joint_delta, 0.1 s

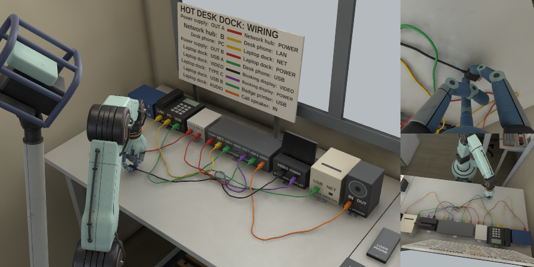R joints -37 10 102 -2 54 -67, 377 291 28, -3 12 -99, -23 96 12, 25, tips 0 28 102, 15 6 148, -16 6 148. Torso joints 41. Base. Camera -504 -883 1179, 59 56 -58, 65 -76 -7

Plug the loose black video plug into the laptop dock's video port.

R499485519501499470485t500500500i475498488m524497489 B500500500
